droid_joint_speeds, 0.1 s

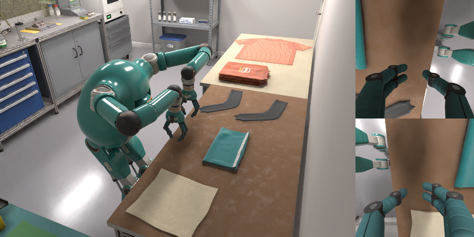R joints 110 66 -72 126 99 -89 83, 393 -129 921, 1 -1 -100, 100 5 1, 30, tips 0 -24 146, 12 24 147, -12 23 147. L joints 113 60 -74 128 -81 87 -84, 373 93 922, 1 0 -100, -100 -6 -1, 30, tips 0 24 146, 12 -23 146, -12 -23 146. Torso joints 406. Base. Camera 872 -1167 1738, -35 77 -53, 92 39 -3

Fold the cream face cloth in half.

[0.00, 0.00, 0.00, 0.00, 0.00, 0.00, 0.00, 0.76, 0.000, 0.000, 0.000, 0.000, 0.000, 0.000, 0.000, 0.000, 0.000, 0.00, 0.00, 0.00, 0.00, 0.00, 0.00, 0.00, 0.76, 0.000, 0.000, 0.000, 0.000, 0.000, 0.000, 0.000, 0.000, 0.000, 0.000, 0.001, -0.032, -0.02]
